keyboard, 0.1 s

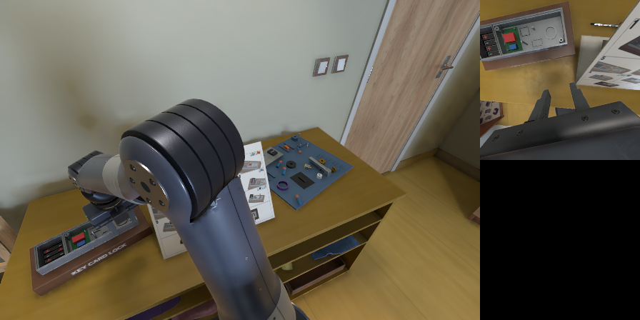R -319 534 370, -10 99 13, 71 -2 71, 40. Base. Camera 734, 0 64 77, 100 0 0

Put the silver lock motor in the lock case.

> a1 B -1 -1 0.0
